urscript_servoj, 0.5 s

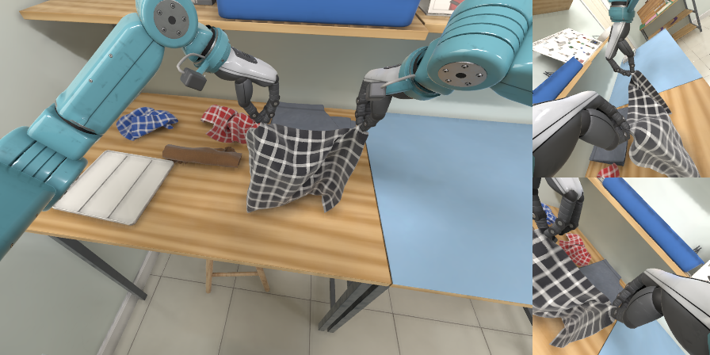R joints 104 39 -85 109 60 -75 62, 562 -118 1053, 9 2 -100, 97 20 10, 0, tips 16 41 123, 21 56 125, 5 57 125. L joints 75 28 -43 97 72 -82 -4, 551 82 1053, 6 -8 -99, -54 84 -10, 0, tips 13 -43 123, 20 -55 125, 4 -53 124. Torso joints 277. Base. Head 9 49. Camera 157 12 1329, 65 10 -75, 15 -99 0
servoj([1.8144, 0.6807, -1.4814, 1.9003, 1.0441, -1.3045, 1.0774]) # right
rq_move(254) # right
set_thumb([0.016, 0.041, 0.123]) # right
set_index([0.021, 0.056, 0.125]) # right
set_middle([0.005, 0.057, 0.125]) # right
servoj([1.3124, 0.4897, -0.7577, 1.6866, 1.2561, -1.4380, -0.0620]) # left
rq_move(255) # left
set_thumb([0.013, -0.043, 0.123]) # left
set_index([0.020, -0.055, 0.125]) # left
set_middle([0.004, -0.053, 0.124]) # left
set_torso([0.277])
set_base([0.000, 0.000, 0.0000])
set_head([0.1513, 0.8513])

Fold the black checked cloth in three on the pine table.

servoj([1.8399, 0.6811, -1.4584, 1.8536, 1.0564, -1.3049, 1.0400]) # right
rq_move(255) # right
set_thumb([0.016, 0.045, 0.122]) # right
set_index([0.021, 0.052, 0.124]) # right
set_middle([0.005, 0.055, 0.124]) # right
servoj([1.3658, 0.4611, -0.7399, 1.5926, 1.2788, -1.4391, -0.1126]) # left
set_thumb([0.017, -0.057, 0.117]) # left
set_index([0.020, -0.043, 0.120]) # left
set_middle([0.005, -0.050, 0.123]) # left
set_base([0.000, 0.000, 0.0001])
